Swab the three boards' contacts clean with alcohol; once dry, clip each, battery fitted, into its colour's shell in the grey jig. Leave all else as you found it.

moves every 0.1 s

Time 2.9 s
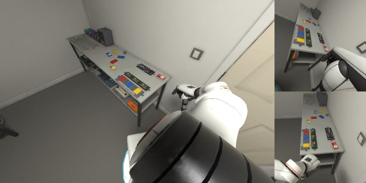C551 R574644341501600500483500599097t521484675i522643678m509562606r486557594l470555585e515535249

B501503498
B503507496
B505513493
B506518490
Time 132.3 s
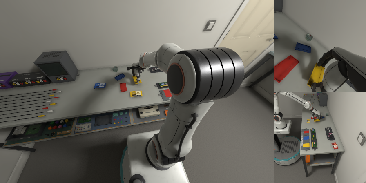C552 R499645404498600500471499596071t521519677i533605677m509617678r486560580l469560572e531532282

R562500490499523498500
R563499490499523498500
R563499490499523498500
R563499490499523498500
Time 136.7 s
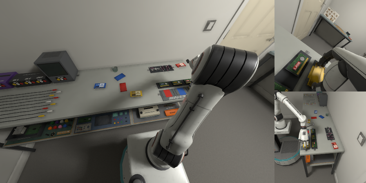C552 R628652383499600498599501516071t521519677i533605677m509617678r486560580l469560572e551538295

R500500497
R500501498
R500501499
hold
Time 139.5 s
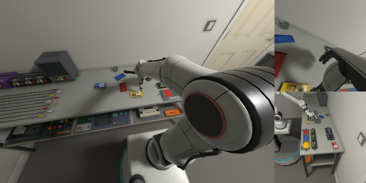C552 R513645386502600501525498597115t521498677i533635678m509635678r486557594l470555585e534531267

R435500503500481502500
R435500503500481501500
R438500503500482501500
R444501502500484502500
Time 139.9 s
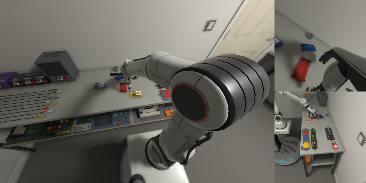C552 R485645387502600501498499600115t521498677i533635678m509635678r486557594l470555585e530531274

R453503502500486502500
R469506502500490502500
R483509501500495502500
R494506500
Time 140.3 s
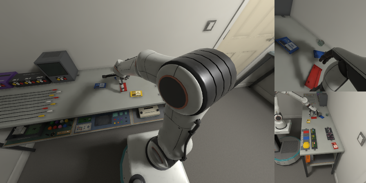C552 R467648388502600501480499598115t521498677i533635678m509635678r486557594l470555585e526532280

hold
hold
hold
hold
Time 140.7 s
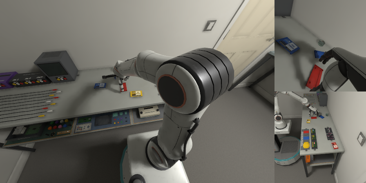C552 R467649388500600501480499598115t521498677i533635678m509635678r486557594l470555585e525532280

hold
R502500500
hold
hold
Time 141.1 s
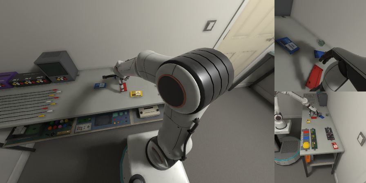C552 R467649388500600501480499598115t521498677i533635678m509635678r486557594l470555585e525532280

hold
R501506500t500505500i500496500m500494500
R502512500500499500500t500511500i500490500m500489500
R502513499t500512500i500490500m500488500
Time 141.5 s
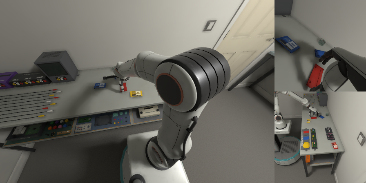C552 R468652388500600501480499598104t522503677i533630678m509629678r486557594l470555585e525533281

R501507499t500511500i500490500m500488500
R501504499t500511500i500490500m500488500
Rt500510500i500489500m500488500
R501501500t500510500i500489500m499500500
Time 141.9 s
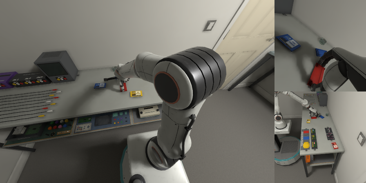C552 R468654388500600501479499598078t521516677i533616678m509615678r486557594l470555585e524533282

Rt500499500i500501500m500500499
Rt500505500i500502500m500497499r500501497l500501497
Rt501510499i500499499m500493499r500500496l501500496
Rt501512499i500496499r500500496l501501496
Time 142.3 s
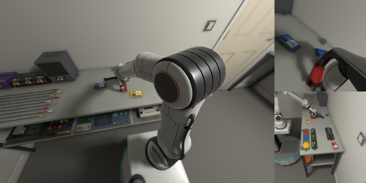C552 R467654388500600501479499598076t521517677i533614678m509616678r486557591l470556582e524533283

Rr500500496l501501496
Rr500500496
Rr500501496l500501497
R501500499r500501496l500501497
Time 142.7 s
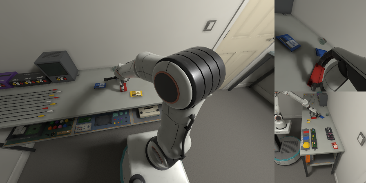C552 R467654388500600501479499598075t521518677i533612678m509616678r486557587l470557578e524533283

R501497499r500501496l500501497
R501492499
R505484499500502500500r499501497l500501497
R510480498500505500500
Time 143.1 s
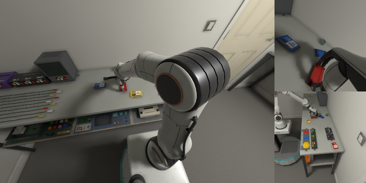C552 R468652388500600501480499598075t521518677i533613678m509616678r486558582l469558575e525532280

R522481497500510500500
R534486494500515500500r500502498
R545492492500520500500
R552497491500524500500
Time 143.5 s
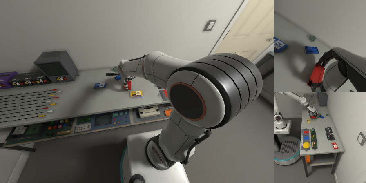C552 R481645386500600501502499600075t521518677i533613678m509616678r486560580l469559573e530531273

R558499490499527500500
R562500489499528499500
R563500489499529499500
R562500490499529499500
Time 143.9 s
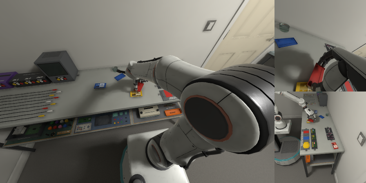C552 R503645382499600501536500593075t521518677i533613678m509616678r486560579l469559573e534531266

R563500490499529499500
R562501489499529498500
R563500489499529498500
R564500489499529498500
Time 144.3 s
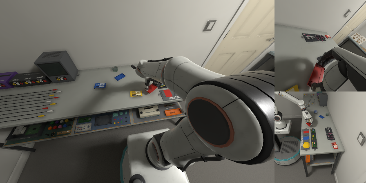C552 R530645378498600501572501569075t521518677i533613678m509616678r486560579l469559573e535531263

R564500490499529499500
R562501490499529499500
R555503491499526498500
R544506492499521498500
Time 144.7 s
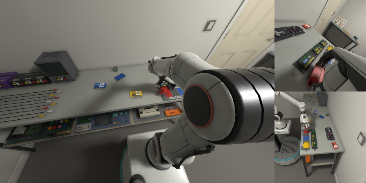C552 R558645373498600501595502530075t521518677i533613678m509616678r486560579l469559573e534531267

R529509495499514498500
R515511497499507498500
R505508499
hold
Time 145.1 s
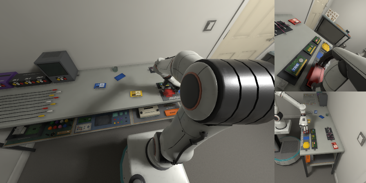C552 R567649372499600500599501517075t521518677i533613678m509616678r486560579l469559573e534531273

hold
hold
hold
hold
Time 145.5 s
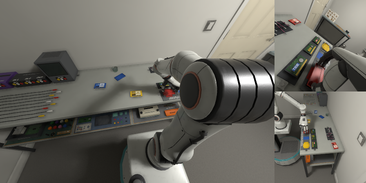C552 R567649372499600500599501517075t521518677i533613678m509616678r486560579l469559573e534531273

hold
hold
R499501501497500496500
R498503502494500493500
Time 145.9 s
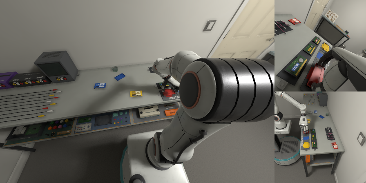C552 R567649372500600499599500517075t521518677i533613678m509616678r486560579l469559573e534531274

R498505502495500495500
R500506500
R500503499
R499501499
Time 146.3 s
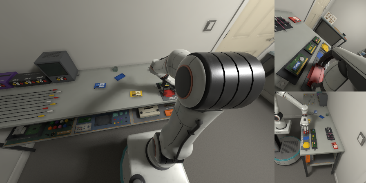C552 R567651372506600494598495517075t521518677i533613678m509616678r486560579l469559573e534532279

R500500499500500503500
R501501500500500504500
R501501501500500503500
hold
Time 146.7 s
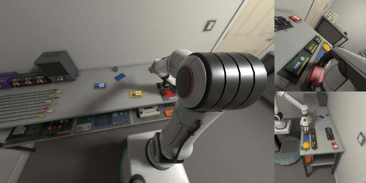C552 R566652372502600494599499517075t521518677i533613678m509616678r486560579l469559573e534532279

R501500499503500501500
R501501497507500501500
R501501497506500501500
hold
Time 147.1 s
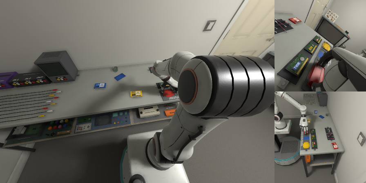C552 R567652372501600500599499517075t521518677i534613678m509616678r486560579l469559573e534531275

hold
Ri500498500r500501500
R500498500t501504500i500504500m500499499r500499502l501499502
R499491500t500490501i500514501m500510500r500498509l501499505
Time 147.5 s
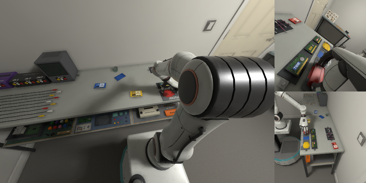C552 R567652372501600500599499517075t521518677i534613678m509617678r486560580l469559573e534531275

R494485502500499500500t500481500i500521500m500517500r500498508l502496508
R479484509500497500500t500481500m500516500l501498509
R463487517500494500500r500497505l500499506
R451493523499492500500i500502500r500498505l500500503
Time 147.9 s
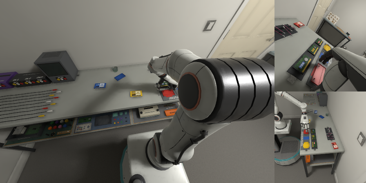C552 R558646376501600501598499521113t521499677i534634678m509634678r486557589l470556583e533531274

R445498526499491500500m500501500r500500503l500500502
R442500528500491501500r500501502
R440500528500491501500
R441500527500491501500
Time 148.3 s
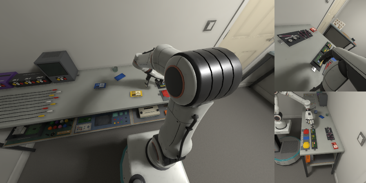C552 R533645388502600500594498534115t521498677i534634678m509635678r486557593l470556585e528533284

R442500527500490501500
R441500527500490502500
R441500527501491502500
R442500527501491502500
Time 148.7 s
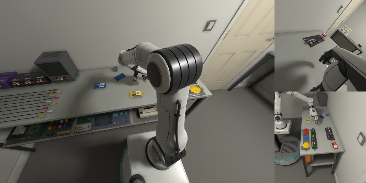C552 R508645399502600500589498546115t521498677i534634678m509635678r486557593l470556585e520537295

R441500528500490501500
R443500527500491501500
R441500527501491501500
R441499527501490502500
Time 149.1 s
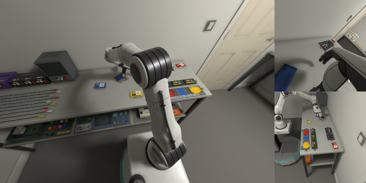C552 R486645410503600500583498556115t521498677i534634678m509635678r486557593l470556585e508545306

R443500527501490502500
R451501523501492501500
R459503519501493501500
R472506514501495502500
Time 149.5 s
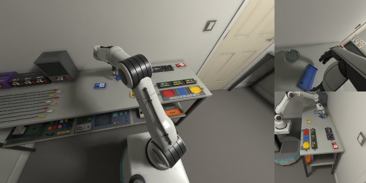C552 R461646421503600500574498567115t521498677i534634678m509635678r486557593l470556585e497556315

R486509507
R496506502
R500501501
hold
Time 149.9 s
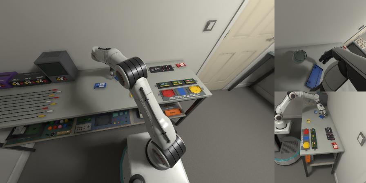C552 R457649423502600500573498568115t521498677i534634678m509635678r486557593l470556585e495559316

hold
hold
hold
R502498499
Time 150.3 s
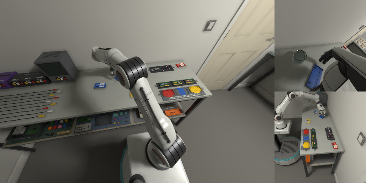C552 R457649424501600501573498568115t521498677i534634678m509635678r486557593l470556585e495558316

hold
hold
hold
R502506499t500504500i500494500m500494500
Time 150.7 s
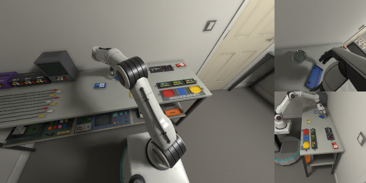C552 R457648424501600501573498568115t521498677i534634678m509635678r486557593l470556585e496558316

R502512499t500510500i500488500m500489500
R502513499500499500500t500510500i500488500m500488500
R501508499t500510500i500488500m500488500
R501503499t500510500i500488500m500488500
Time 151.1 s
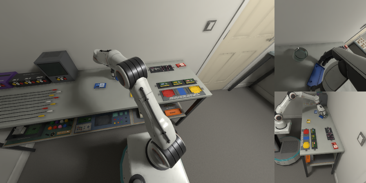C552 R457653423502600500572499569093t521508677i534622678m509623678r486557593l470556585e495559317

R501501500t500509500i500488500m500488500
Rt500509500i500495500m501500500
Rt500509500i500497500m500503500
Rt500503500m500497499r500500499l501500499
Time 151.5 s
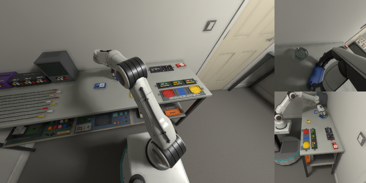C552 R457654424501600501572499569075t521517677i534611678m509616678r486557593l470556585e495559317

Rt501507499i499495499m500492499r500500496l501500496
Rt501512499i499492499m500490499
Rr500500496l501501496
Rr500500496l501501496
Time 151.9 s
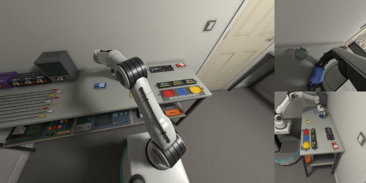C552 R457654424501600501572499569075t521516677i533610678m509614678r486557589l470556581e495559317

Rr500500496
R501499498r500501496l500501497
R501496498r499501496l500501497
R501490499
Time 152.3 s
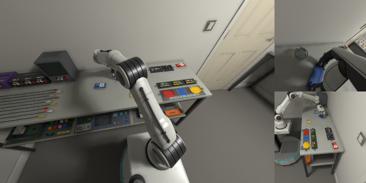C552 R457654423501600500572499569075t521516677i533610678m509614678r487557585l470557577e495559317

R505483498501501500500r499501497l500501497
R512479496
R525482492500503500500r500502498l500501497
R537487488499505500500
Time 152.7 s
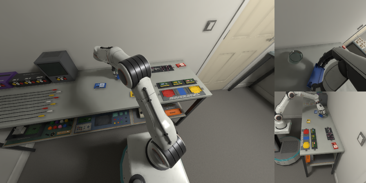C552 R463646422502600501574498567075t521516677i533610678m509614678r486558581l469559573e499554314

R547493484499506500500
R555496482500506500500r499502499
R559498480500507500500
R562499479500508500500
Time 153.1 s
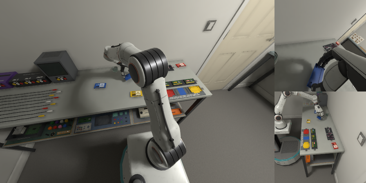C552 R485644415501600501580499560074t521516677i533610678m509614678r485560580l469559572e510545306

R563499479499508500500
R563499479499508499500
R562499479500508499500
R562499479500507499500
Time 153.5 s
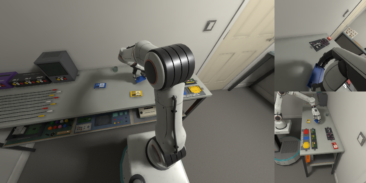C552 R511645406500600501586499551074t521516677i533610678m509614678r485561580l469559572e521538297

R562499479499507499500
R563499479499508499500
R563499479500508499500
R561499480500508499500
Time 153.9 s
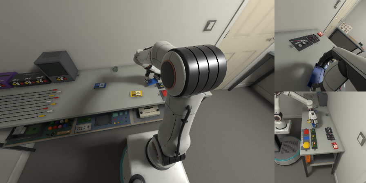C552 R538645397499600501591500542074t521516677i533610678m509614678r485561580l469559572e529534288

R562499479500508499500
R561499480500508499500
R561499480499508499500
R563500480499508499500
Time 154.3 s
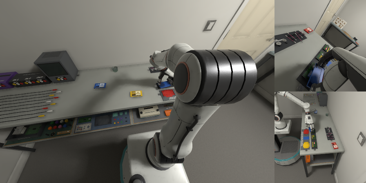C552 R561645390499600501595501532074t521516677i533609678m509613678r485561580l469559572e534532281

R563500480500508499500
R561499480500507498500
R555501482500507498500
R545504485500506499500
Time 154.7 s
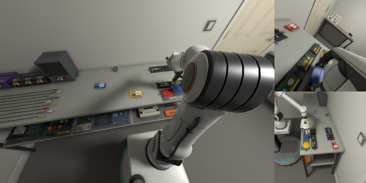C552 R587645381498600500598502522074t521516677i533609678m509614678r485561580l469559572e537532279

R531508490500504499500
R515510496500502498500
R505507499
R501502500
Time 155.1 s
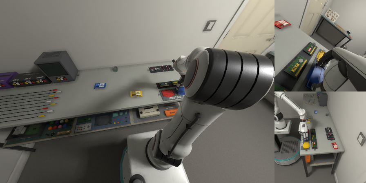C552 R598649377498600500599501517074t521516677i533609678m509614678r485561580l469559572e539532281

hold
hold
hold
hold
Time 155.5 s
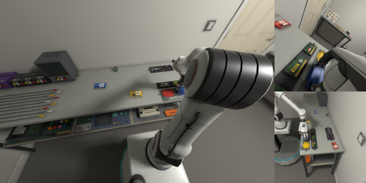C552 R598649377499600500599501517074t521516677i533609678m509613678r485561580l469559572e539532281

R498500500
hold
hold
hold
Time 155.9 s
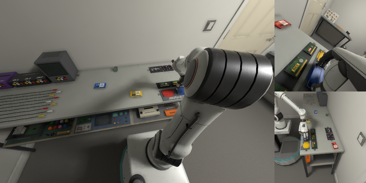C552 R598649378499600500599501517074t521516677i533609678m509613678r485561580l469559572e539532282

R500501500496501496500
R500503501493502493500
R499504502495501495500
R500505501
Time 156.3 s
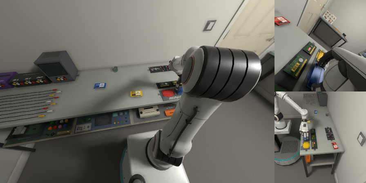C552 R598650378506600494599495515074t521516677i533609678m509613678r485561580l469559572e539533286

R499503499
hold
R500500500499500502500
R501502500499500504500
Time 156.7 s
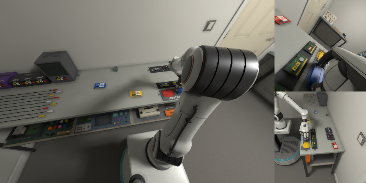C552 R598651378505600493599496516074t521516677i533610678m509614678r485561580l469559572e540534287

R501501500
R500499501501500502500
R500500499504500501500
R501501497507500501500
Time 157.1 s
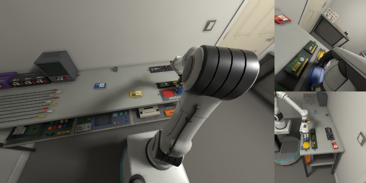C552 R598652378501600493599500516074t520516677i533610678m509614678r485561580l469559572e540533287

hold
R500500498
hold
hold
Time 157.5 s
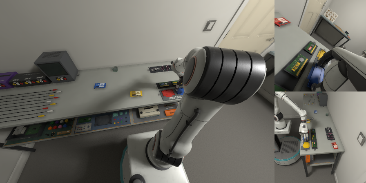C552 R598652378501600499599499516074t520516677i533609678m509614678r485561580l469559572e540533284

Rm499493498
R500498500t501508500i500500501m500498499r500499502l501499502
R500494499t501498500i500510501m500506500r500499505l501497508
R500489499t501491500i500516500m500512500r500499509l501498508
